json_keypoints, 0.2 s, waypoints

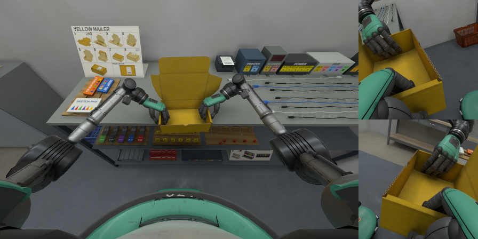R 463 -141 876, -39 15 -91, 1 99 15, 5, tips 16 36 123, 21 55 126, 5 56 125, -12 61 121, -27 60 109. L 434 88 874, -38 -12 -92, -8 99 -10, 4, tips 15 -38 124, 22 -56 125, 4 -57 125, -12 -57 121, -29 -57 109. Base. Head 0 50. Camera 96 -1 1361, 60 0 -80, 0 -100 0
{"right": {"points": [508.9, -158.8, 985.0, 462.5, -153.6, 873.7, 462.8, -129.1, 877.5], "thumb": [15.9, 35.7, 122.9], "index": [21.1, 55.1, 125.5], "middle": [4.5, 55.7, 125.0], "ring": [-12.3, 60.6, 120.7], "little": [-27.4, 60.0, 108.6]}, "left": {"points": [479.2, 102.4, 984.4, 432.7, 99.4, 873.1, 434.5, 75.9, 875.5], "thumb": [15.0, -37.7, 123.8], "index": [21.6, -56.2, 124.9], "middle": [4.2, -56.6, 124.9], "ring": [-12.4, -57.1, 121.2], "little": [-28.7, -57.3, 109.4]}, "base": [0.0, 0.0, 0.000], "head": [-0.001, 0.874]}

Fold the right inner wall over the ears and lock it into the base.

{"right": {"points": [515.9, -160.4, 972.4, 463.1, -152.2, 864.5, 463.8, -132.4, 867.5], "thumb": [15.9, 36.6, 122.4], "index": [21.0, 54.7, 125.1], "middle": [4.5, 55.7, 124.5], "ring": [-12.3, 60.2, 120.4], "little": [-28.2, 59.7, 108.5]}, "left": {"points": [484.7, 109.8, 968.5, 430.2, 102.5, 861.4, 432.6, 82.8, 863.4], "thumb": [15.5, -41.7, 122.3], "index": [21.2, -54.7, 123.9], "middle": [4.2, -56.1, 124.4], "little": [-28.7, -57.3, 109.5]}, "base": [0.1, 0.0, 0.000], "head": [0.001, 0.873]}
